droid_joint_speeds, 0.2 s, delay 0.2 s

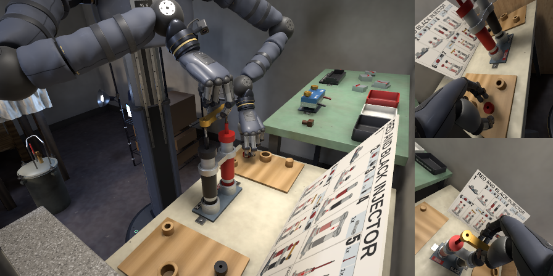R joints 56 26 -74 121 31 -86 59, 445 5 268, 0 0 -100, 91 42 0, 13, tips 15 32 124, 23 60 125, 6 60 124, -10 43 56, -22 42 50. L joints 19 59 -83 118 -12 -47 76, 317 195 37, 0 1 -100, -94 35 0, 37, tips 15 -20 124, 24 -73 125, 6 -72 125, -10 -40 66, -21 -39 60. Torso joints 839. Base. Camera 883 -253 475, -78 41 -47, 49 87 -6

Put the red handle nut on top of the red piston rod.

[-0.04, 0.01, -0.03, -0.02, -0.06, 0.04, 0.01, 1.00, 0.000, 0.000, 0.000, 0.000, 0.000, 0.000, 0.000, 0.000, 0.000, 0.000, 0.000, 0.000, 0.000, 0.000, 0.000, 0.00, 0.00, 0.00, 0.00, 0.00, 0.00, 0.00, 0.68, -0.003, 0.022, 0.008, -0.002, -0.015, 0.004, 0.000, -0.020, 0.006, 0.000, 0.000, 0.004, -0.001, 0.000, 0.004, 0.000, 0.000, 0.000, 0.00]
